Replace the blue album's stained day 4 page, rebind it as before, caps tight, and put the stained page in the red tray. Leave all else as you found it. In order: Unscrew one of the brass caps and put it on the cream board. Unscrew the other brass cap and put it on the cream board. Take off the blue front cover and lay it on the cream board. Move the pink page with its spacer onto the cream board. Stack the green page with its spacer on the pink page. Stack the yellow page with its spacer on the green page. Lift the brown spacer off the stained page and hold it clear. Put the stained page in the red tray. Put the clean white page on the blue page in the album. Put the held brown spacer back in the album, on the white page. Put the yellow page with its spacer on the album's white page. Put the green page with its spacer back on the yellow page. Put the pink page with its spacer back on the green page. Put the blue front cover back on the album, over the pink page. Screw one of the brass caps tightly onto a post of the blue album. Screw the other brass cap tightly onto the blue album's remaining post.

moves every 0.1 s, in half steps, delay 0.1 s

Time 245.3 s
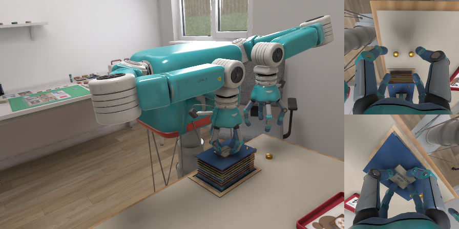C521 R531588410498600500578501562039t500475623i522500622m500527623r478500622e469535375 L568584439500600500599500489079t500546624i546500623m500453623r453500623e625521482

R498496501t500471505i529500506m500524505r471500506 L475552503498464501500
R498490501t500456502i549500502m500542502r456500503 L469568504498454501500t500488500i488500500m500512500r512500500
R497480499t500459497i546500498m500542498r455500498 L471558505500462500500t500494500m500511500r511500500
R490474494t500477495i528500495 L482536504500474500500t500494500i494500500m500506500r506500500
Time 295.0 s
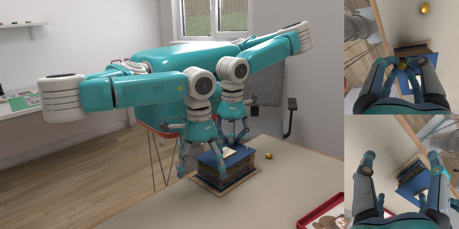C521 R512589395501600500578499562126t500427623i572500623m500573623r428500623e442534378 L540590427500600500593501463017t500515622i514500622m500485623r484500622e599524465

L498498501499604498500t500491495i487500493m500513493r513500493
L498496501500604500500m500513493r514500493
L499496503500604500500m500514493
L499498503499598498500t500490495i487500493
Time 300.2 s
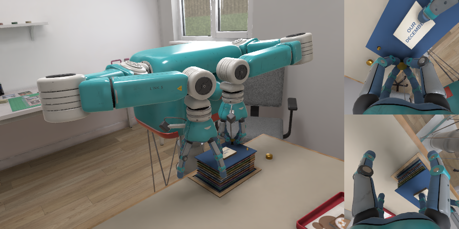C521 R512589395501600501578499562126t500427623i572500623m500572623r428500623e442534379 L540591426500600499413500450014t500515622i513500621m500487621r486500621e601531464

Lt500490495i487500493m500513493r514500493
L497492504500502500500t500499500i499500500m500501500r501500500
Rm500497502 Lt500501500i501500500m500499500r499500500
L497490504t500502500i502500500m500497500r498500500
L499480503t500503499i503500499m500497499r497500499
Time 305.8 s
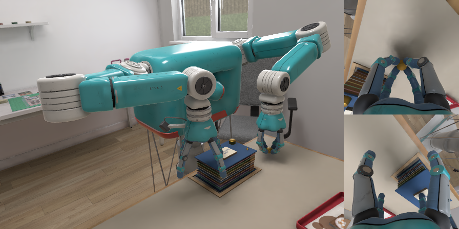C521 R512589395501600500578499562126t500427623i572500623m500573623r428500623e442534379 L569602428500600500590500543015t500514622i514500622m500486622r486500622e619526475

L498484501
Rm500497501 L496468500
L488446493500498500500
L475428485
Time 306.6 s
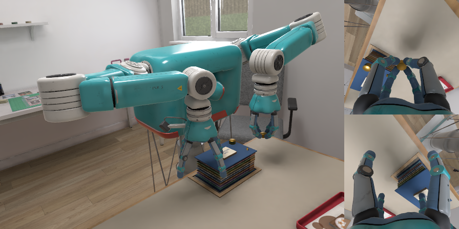C521 R512589395501600500578499562126t500427623i572500623m500573623r428500623e442534378 L560585423500600500589500546015t500514622i514500622m500486622r486500622e611518472

L448490470
Rm500497501 L466494481500498500500
L485496492
L495498498
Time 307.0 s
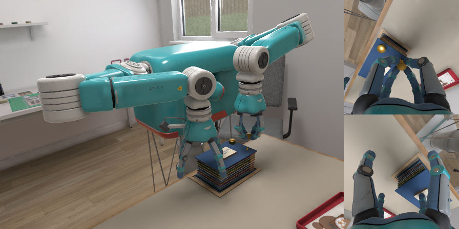C521 R512589395501600500578499562126t500427623i572500623m500573623r428500623e442534378 L549583416500600500587500548015t500514622i514500622m500486622r486500622e599518467

hold
hold
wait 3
L500508500
L498518501
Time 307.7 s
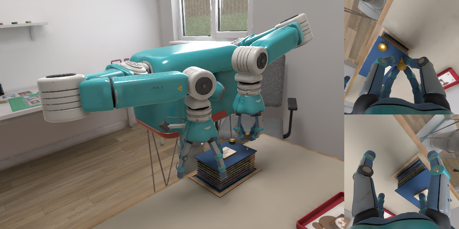C521 R512589395501600500578499562126t500427623i572500623m500573623r428500623e442534378 L548583415500600500587500548015t500514622i514500622m500486622r486500622e598518466

L498526501
L497528499
L497522499
L500512500
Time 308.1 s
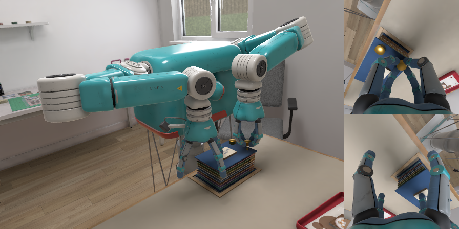C521 R512589395501600500578499562126t500427623i572500623m500573623r428500623e442534378 L548588415500600500587500549015t500514622i514500622m500486622r486500622e598521465

L501504502
hold
Li486501493m501514493r513501494
Rm500497502 Li486501493m501514493r513501494
Li486501493m501514493r513501494
L501496502i486501493m501514493r513501494
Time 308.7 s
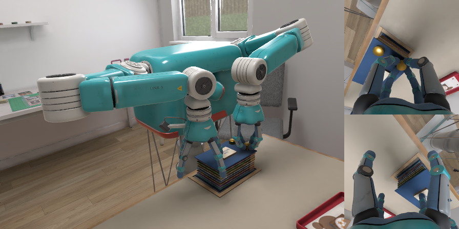C521 R512589395501600500578499562126t500427623i572500623m500573623r428500623e442534378 L548590415500600500587500549014t500514622i514500622m500486622r486500622e598522465

L501486502i486501493m501514493r513501494
L501478502i486501493m501514493r513501493
L498472501i486501493m501514493r513501493
L498470501500498500500i486501493m501514493r513501493
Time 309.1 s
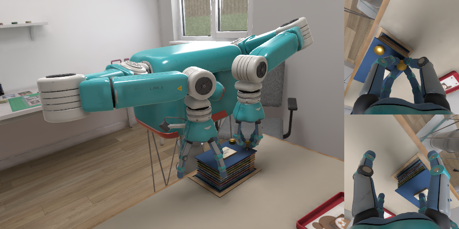C521 R512589395501600501578499562126t500427623i572500623m500573624r428500623e442534379 L548588415500600500587500548015t500514622i514500622m500486622r486500622e598521466

Rm500497501 L498472501i486501493m501514493r513501493
L500482500i486502493m501514493r513502493
Li486502493m501514493r513502493
Li486502493m501514493r513502493
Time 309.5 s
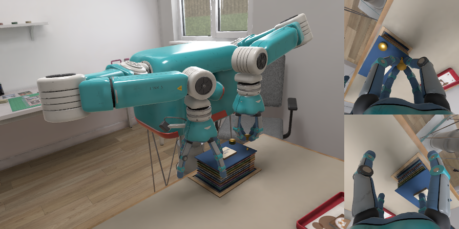C521 R512589395501600500578499562126t500427623i572500623m500573624r428500623e442534379 L548583415500600500587500549015t500514622i514500622m500486622r486500622e598518466

Rm500497500 L499498503i486502493m501514493r513502493
Li486502493m501514493r513502493
Li486502493m501514493r513502493
Li486502493m501514493r513502493
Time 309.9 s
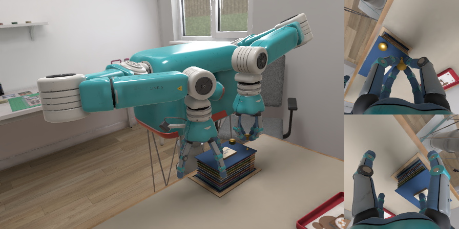C521 R512589395501600500578499562126t500427623i572500623m500573622r428500623e442534378 L548583415500600500587500549015t500514622i514500622m500486622r486500622e598518466

Li486502493m502514493r513502493
Rm500496502 Li486502493m502514493r513502493
Li486502493m502514493r513502493
Li486502493m502514493r513502493
Rm500496502 Li486502493m502514493r513502493
Li486502493m502514493r513502493
L498504496i486502493m502514493r513502493
L497512493i486502493m502514493r513502493
L497524495i486502493m502514493r513502493
L497532499i486502493m502514493r513502493
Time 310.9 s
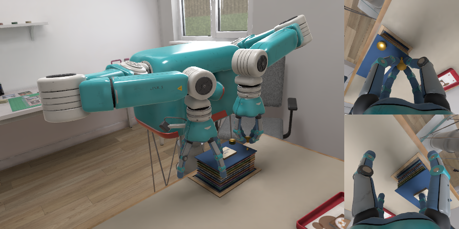C521 R512589395501600500578499562126t500427623i572500623m500573623r428500623e442534378 L548585414500600500587500549015t500514622i514500622m500486622r486500622e598519466

Rm500496502 L499526503i486502493m502514493r513502493
L501516502i486502493m502514493r513502493
L500506500i486502493m502514493r513502493
Li486502493m502514493r513502493
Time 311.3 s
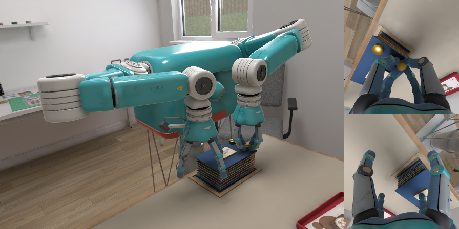C521 R512589395501600500578499562126t500427623i572500623m500573623r428500623e442534378 L548590414500600500587500549015t500514622i514500622m500486622r486500622e598522465

Li486502493m502514493r513502493
Li486502493m502514493r513502493
L498498501498502501500i486502492m502514492r513502493
L498498501500516500500i486502492m502514492r513502493
L498498501500534500500i486502493m502514493r513502493
L498498501500566500500i486502493m502513493r513502493
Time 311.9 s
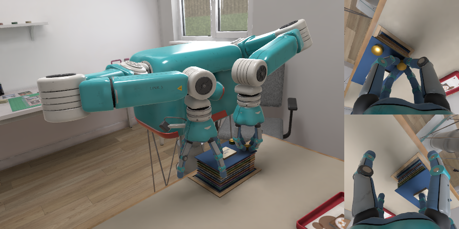C521 R512589395501600500578499562126t500427623i572500623m500572623r428500623e442534378 L548590414500600500589500545014t500514622i514500622m500486622r486500622e598523465

L500498500499594498500i486502493m502513493r513502493
Rm500497501 L500498500499606498500i486502493m502513493r513502493
L498498501502608499500i486502493m502513493r513502493
L500498500502608499500i486502492m502513493r513502493
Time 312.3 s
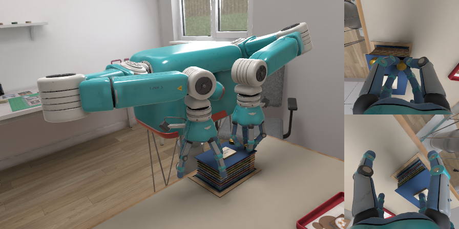C521 R512589395501600500578499562126t500427623i572500623m500573623r428500623e442534378 L548590414500600499599500483015t500514622i514500622m500486622r486500622e599525465

L498498501499608498500i486502492m502513493r513502493
L499498503499610498500i485502492m502513493r513502493
L500498500500608500500i486502492m502513493r513502493
L500498500500608500500i486502492m502513493r513502493
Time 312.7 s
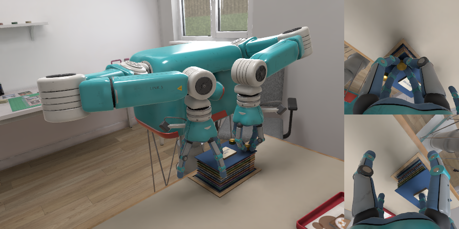C521 R512589395501600500578499562126t500427623i572500623m500573623r428500623e442534378 L548590414500600500555500416015t500514622i514500622m500486622r486500622e599528464

L498498501499610498500i486502492m502513493r513502493
L498498501501610497500i486502493m502514493r513502493
L498498501502608499500i486502493m502513493r513502493
L500498500500608500500i486502492m502513493r513502493
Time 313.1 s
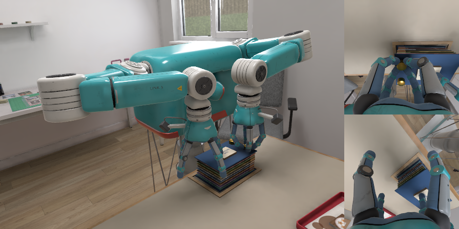C521 R512589395501600500578499562126t500427623i572500623m500573623r428500623e442534378 L548590414500600500476500403015t500514622i514500622m500486622r486500622e600530464

L501498502500608500500i485502492m502513493r513503493
L499498503499610498500i485503492m502513493r513503493
L498498501499610498500i486503492m502513493r513503493
L498498501502610499500i486503492m502513493r513503493
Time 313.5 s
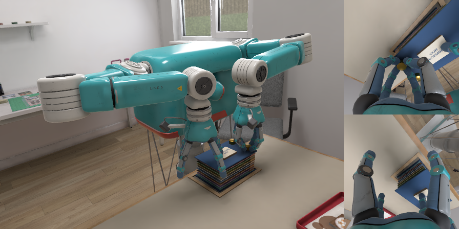C521 R512589395501600500578499562126t500427623i572500623m500573623r428500623e442534378 L548590414500600500412500452015t500514622i514500622m500486622r486500622e600532464

L500498500502608499500i485503492m502513493r513503493
L499498503500610500500i485503492m502513493r513503493
L499498503500610500500i486503493m502513493r513503493
L500498500499610498500i485503492m502513493r513503493
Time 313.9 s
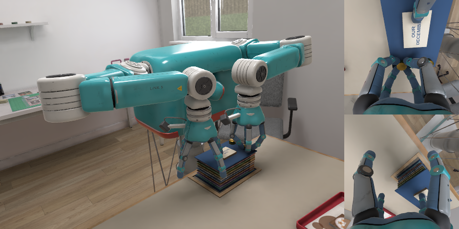C521 R512589395501600500578499562126t500427623i572500623m500573623r428500623e442534378 L548590414500600500405500532015t500514622i514500622m500486622r486500622e601534464

L498498501499610498500i485503492m502513493r513503493
Rm500496502 L499498503502608499500i485503492m502513493r513503493
L501498502502608499500i485503492m502513493r513503493
L501498502499608498500i485503492m502513493r513503493
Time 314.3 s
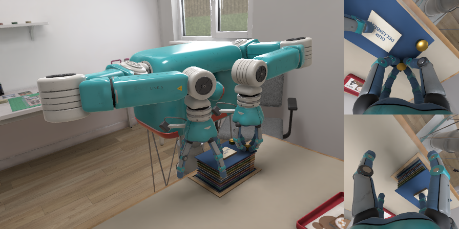C521 R512589395501600500578499562126t500427623i572500623m500573623r428500623e442534378 L548590414500600500459500591015t500514622i514500622m500486622r486500622e601535464

L501498502499610498500i485503492m502513493r513503493
L500498500502608499500i485503492m502514493r513503493
L500498500502600499500i485503492m502514492r513503493
L499498503500564500500i485503492m502513493r513503493
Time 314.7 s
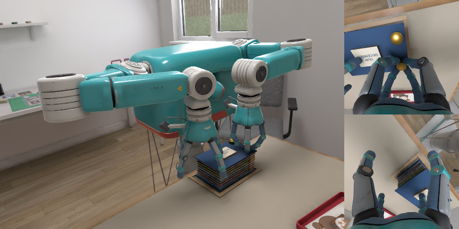C521 R512589395501600500578499562126t500427623i572500623m500573623r428500623e442534378 L548590414500600500539500592015t500514622i514500622m500486622r486500622e601536464

L499498503499524498500i485503492m503513493r513503493
Li485503492m503514493r513503493
L500496500500500500500i485503492m503514493r513503493
Rm500496501 Li485503492m503514493r513503493
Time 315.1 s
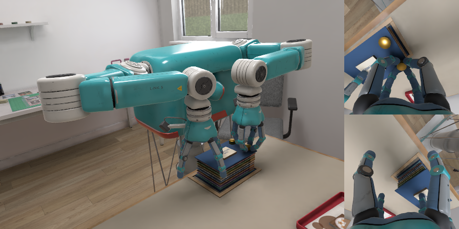C521 R512589395501600501578499562126t500427623i572500623m500573623r428500623e442534378 L548590414500600500564500577014t500514622i514500622m500486622r486500622e601536464

Li485503492m503513493r513503493
Lt500493497i489502495m502510495r510502495
L501494502500496500500t500498499i496501499m501504499r503501499
L499492503500492500500t500501500i501500500m500499500r499500500
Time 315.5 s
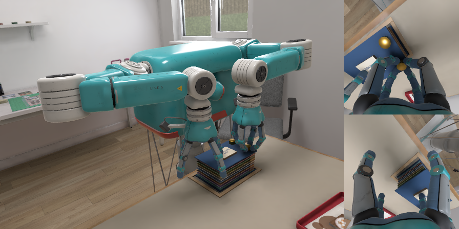C521 R512589395501600500578499562126t500427623i572500623m500573623r428500623e442534378 L548590414500600500563500577015t500514622i514500622m500486622r486500622e601536464

L498492501500486500500t500502500i502500500m500498500r498500500
L500494500500474500500t500503499i503500499m500497499r497500499
L498496501498440501500t500504499i504500499m500497499r496500499
L499496503498408501500t500505500i505500500m500495500r495500500
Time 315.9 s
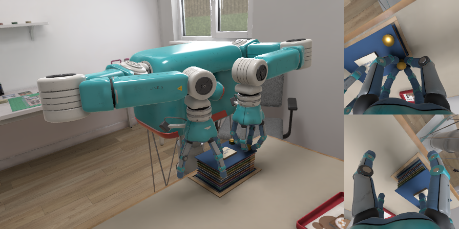C521 R512589395501600500578499562126t500427623i572500623m500573623r428500623e442534378 L548590414500600500549500587021t500517622i517500622m500483622r483500622e600536464

Rm500496502 L501498502500396500500t500504501r496500501
L500498500500392500500i503500501r497500501
L498498501500390500500m500498501
L498498501498390501500
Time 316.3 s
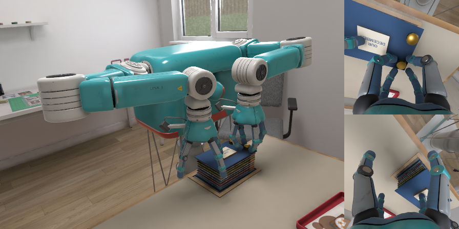C521 R512589395501600500578499562126t500427623i572500623m500573623r428500623e442534378 L548590414500600500472500596030t500522623i521500623m500479622r479500622e601534464

L498498501498392501500t500501500
L501498502499392503500i501500500
L500498500501394502500
L498496501500392500500e496502497
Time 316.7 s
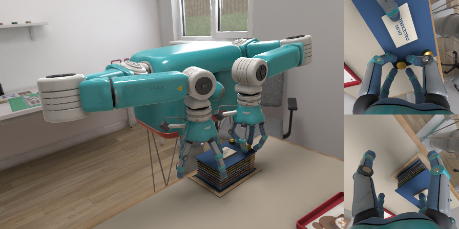C521 R512589395501600500578499562126t500427623i572500623m500573623r428500623e442534378 L548590414500600500411500545031t500522623i522500623m500478623r478500623e601533464

L498496501500390500500
L499498503498392501500
L501498502498392501500
L500498500500392500500
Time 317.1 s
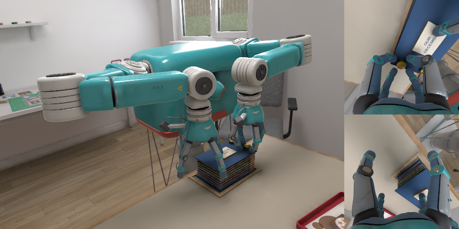C521 R512589395501600500578499562126t500427623i572500623m500573623r428500623e442533378 L548590414500600500406500465032t500523623i523500623m500478623r478500623e600533464

L498498501500392500500
L498498501498392501500
L500496500498392501500
L498498501501392502500
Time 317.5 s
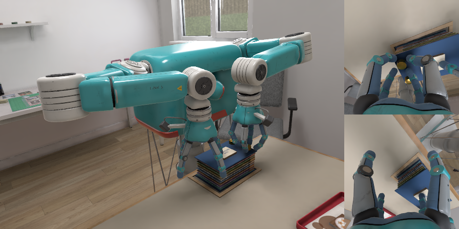C521 R512589395501600501578499562126t500427623i572500623m500573623r428500623e442533378 L548590414500600499462500408032t500523623i523500623m500478623r478500623e600531464

L498498501501392502500
L498496501498392501500
L500496500498390501500
Rm500496501 L499498503500392500500
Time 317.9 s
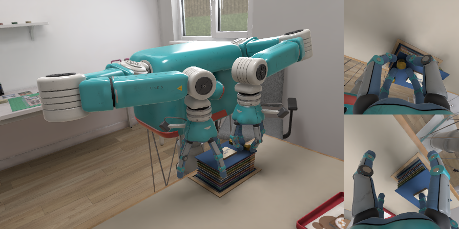C521 R512589395501600501578499562126t500427623i572500623m500573623r428500623e442533378 L548589414500600499541499409032t500523623i523500623m500478623r478500623e600529464

L499498503500392500500
L498498501500392500500
L500498500499392503500
L498498501499390503500
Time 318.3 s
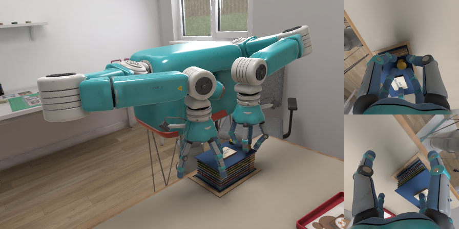C521 R512589395501600500578499562126t500427623i572500623m500573623r428500623e442534378 L548590414500600500595500468032t500523623i523500623m500478623r478500623e599527464

Rm500496502 L498496501500392500500e492482502
L498496501500400500500
L500498500500438500500
L500498500500476500500
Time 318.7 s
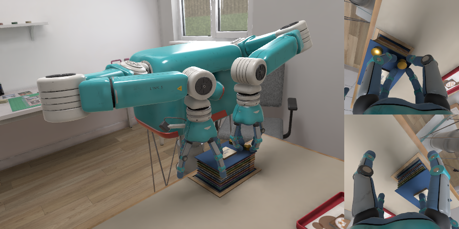C521 R512589395501600501578499562126t500427623i572500623m500573623r428500623e442534378 L548590414500600500591500541032t500523623i523500623m500478623r478500623e598523465

hold
hold
L501498502500504500500t500497500i496500500m500504500r503500500
L502500504500508500500t500496500m500505500
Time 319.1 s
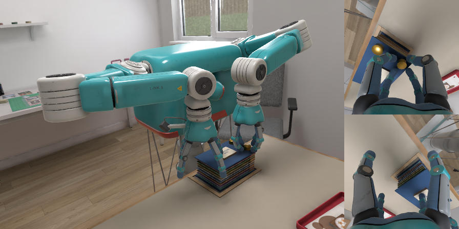C521 R512589395501600500578499562126t500427623i572500623m500573623r428500623e442534378 L548590414500600500589500546032t500523623i523500623m500478623r478500623e598523465

L501500502500510500500t500496500i495500500m500505499r504500500
L498498501500512500500t500496500i495500500m500506499r504500500
L498498501500522500500t500496500i495500500m500505500r504500500
L499498503500536500500t500496500r504500500
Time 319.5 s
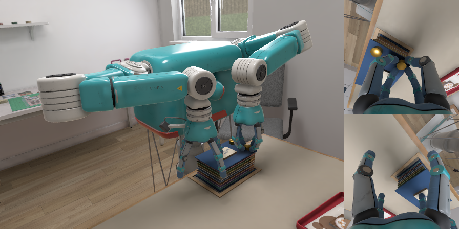C521 R512589395501600500578499562126t500427623i572500623m500573623r428500623e442534378 L548590414500600500594500535020t500517623i516500623m500484623r483500623e598523465

L501498502500566500500t500499499i497500498m500503498r502500499
L501498502500592500500t500495497i491500495m500510494r509500495
L501498502499604498500t500490494i484500491m500516490r516500491
L500498500499606498500t500493497i489500495m500512494r511500494
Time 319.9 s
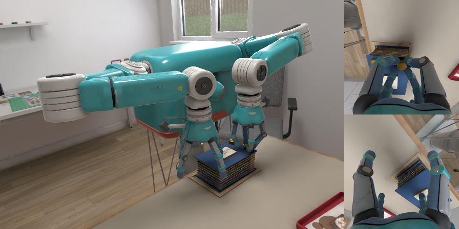C521 R512589395501600501578499562126t500427623i572500623m500573623r428500623e442534378 L548590414500600500599500483016t500515622i514500622m500485622r484500622e599525465

L500496500501608497500t500493496i489500494m500513493r513500493
L501494502502606499500t500492496i487500493m500514493r514500493
L499494503500606500500t500495497i491500495m500510495r510500495
Rm500495502 L499494503500608500500
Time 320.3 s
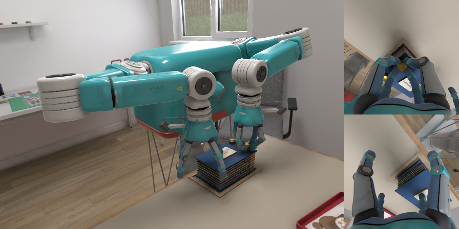C521 R512589395501600501578499562126t500427623i572500623m500573623r428500623e442534378 L548590414500600500556500417015t500514622i513500622m500486622r485500622e600528464

L499494503499608498500
L498496501499608498500t500493496i489500494m500512494r512500494
L500496500500608500500t500494497i491500495m500510495r510500495
L499494503502608499500
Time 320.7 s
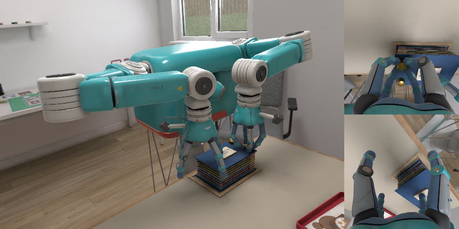C521 R512589395501600501578499562126t500427623i572500623m500573623r428500623e442534378 L548591414500600500478500402015t500515621i514500622m500486622r485500622e600530464

L499494503499606498500t500493497i489500494m500512494r512500494
L498494501499606498500i489500495m500511495r511500495
L500496500500608500500t500494497i490500495m500510495r510500495
L501496502500608500500
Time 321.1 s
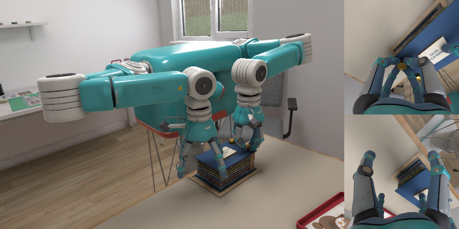C521 R512589395501600501578499562126t500427623i572500623m500573623r428500623e442534378 L548590414500600500414500449015t500514622i514500622m500486622r485500622e600532464

L501494502500606500500
L501494502501606497500
L501494502501608497500t500492496i489500494m500511494r512500494
L501494502500608500500t500491496i487500493m500513493r514500493
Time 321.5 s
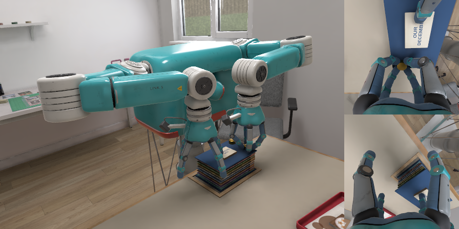C521 R512589395501600501578499562126t500427623i572500623m500573623r428500623e442534378 L548590414500600500404500527015t500515622i514500622m500486622r485500622e601533464

L501496502500606500500t500490494i485500491m500515491r516500491
L501494502499606498500m500515492
L500494500499606498500
L500494500502608499500t500491495
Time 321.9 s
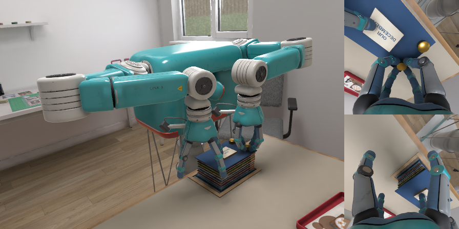C521 R512589395501600501578499562126t500427623i572500623m500573623r428500623e442534378 L548591414500600499453500588014t500514621i514500622m500486622r486500621e601535464

L501494502502606499500
L501494502500606500500
L501494502499608498500
L501494502499602498500
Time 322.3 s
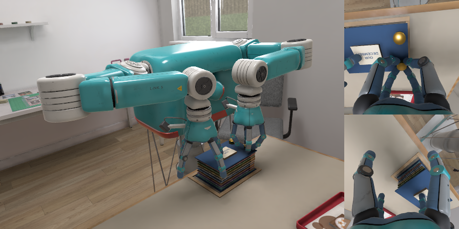C521 R512589395501600501578499562126t500427623i572500623m500573623r428500623e442534378 L548591414500600500541500591014t500514621i514500622m500486622r486500621e601536464

L500494500500562500500
Rm500494502 L500494500500520500500
hold
hold
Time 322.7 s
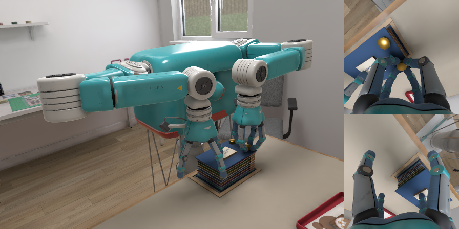C521 R513589395501600500578499562126t500427623i572500623m500573623r428500623e442534378 L548591414500600500564500576014t500514621i514500622m500486622r486500621e601536464

L501492502500496500500t500495498i492500496m500508496r508500496
L501492502500492500500t500501500i499500500m500501500r501500500
L501492502500484500500t500502500i501500500m500499500r499500500
L501492502500472500500t500503500i502500500m500498500r498500500
Rm500495502 L498494501500440500500t500503499i503500499m500497499r497500499
